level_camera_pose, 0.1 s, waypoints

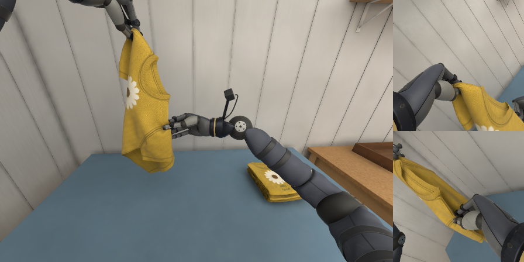R -91 179 415, -90 8 -43, -43 0 90, 0, tips 16 43 125, 22 53 126, 4 48 126, -13 47 122, -28 49 110. L -158 -54 459, 24 82 52, -34 57 -75, 0, tips 11 -44 123, 22 -47 125, 4 -54 129, -12 -47 122, -28 -88 110. Base. Head -5 25. Camera 539, 0 42 91, 100 0 0
R477545354410508457457500590000t500500500i500500500m500500500r500500500l500500500 L461487365524582552466557425000t500500500i500500500m500500500r500500500l500500500 B500500500 E500500

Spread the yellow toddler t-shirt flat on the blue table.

R478545354410509457457500590000t505543474i496474487m501487492r500501500l500501500 L461487365523582552467557425000t510464477i495523487m501519489l501500500 B500500501 E498501
